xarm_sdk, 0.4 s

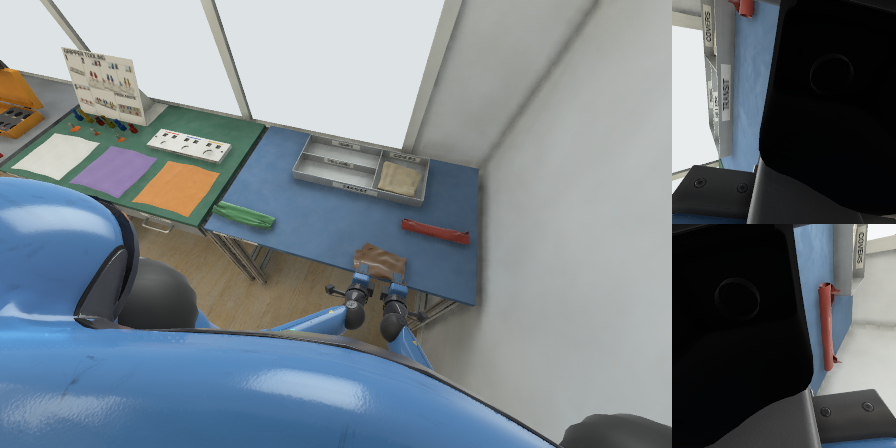R 427 -95 56, 83 0 -56, 56 0 83, 6. L 427 20 56, 83 0 -56, -56 -1 -83, 7. Base. Camera 95 20 898, 49 15 -86, 29 -96 0
right.set_servo_cartesian([427.0, -94.9, 56.0, 123.8, -0.2, 90.1])
right.set_gripper_position(58)
left.set_servo_cartesian([426.5, 20.0, 56.4, -123.8, -0.4, -89.9])
left.set_gripper_position(63)
base.move(0.0, 0.0, 0.0)

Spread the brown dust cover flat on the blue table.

right.set_servo_cartesian([440.5, -95.2, 89.6, 129.4, -0.1, 90.2])
right.set_gripper_position(21)
left.set_servo_cartesian([440.4, 20.2, 90.0, -129.1, -0.3, -89.7])
left.set_gripper_position(53)
base.move(0.2, 0.0, 0.0)
